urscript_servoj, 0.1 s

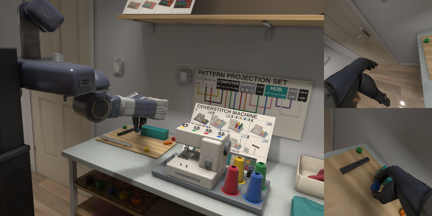R joints 21 80 -92 64 56 -55 46, 667 -88 72, 0 0 -100, 99 12 0, 21, tips 15 29 124, 24 66 125, 6 65 125, -10 41 57, -21 40 52. L joints 58 95 -71 109 -116 99 -104, 488 272 251, 0 0 -100, -86 -50 0, 96, tips 15 12 123, 21 -106 124, 4 -106 125, -13 -107 122, -28 -104 102. Torso joints 541. Base. Camera -583 -719 579, 90 35 -25, 37 -93 6
servoj([0.3708, 1.3999, -1.6126, 1.1149, 0.9814, -0.9610, 0.7992]) # right
rq_move(200) # right
set_thumb([0.015, 0.029, 0.124]) # right
set_index([0.024, 0.066, 0.125]) # right
set_middle([0.006, 0.065, 0.125]) # right
set_ring([-0.010, 0.041, 0.057]) # right
set_little([-0.021, 0.040, 0.052]) # right
servoj([1.0052, 1.6562, -1.2441, 1.9073, -2.0298, 1.7288, -1.8175]) # left
rq_move(0) # left
set_thumb([0.015, 0.012, 0.123]) # left
set_index([0.021, -0.106, 0.124]) # left
set_middle([0.004, -0.106, 0.125]) # left
set_ring([-0.013, -0.107, 0.122]) # left
set_little([-0.028, -0.104, 0.102]) # left
set_torso([0.541])
set_base([0.000, 0.000, 0.0000])

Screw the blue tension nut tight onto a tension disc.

servoj([0.5240, 1.4445, -1.5941, 1.2602, 1.0408, -0.9920, 0.7277]) # right
rq_move(239) # right
set_thumb([0.017, 0.044, 0.119]) # right
set_index([0.023, 0.057, 0.123]) # right
set_middle([0.006, 0.058, 0.122]) # right
set_ring([-0.010, 0.042, 0.056]) # right
servoj([1.0050, 1.6550, -1.2462, 1.9080, -2.0318, 1.7278, -1.8166]) # left
set_base([0.000, 0.000, -0.0002])
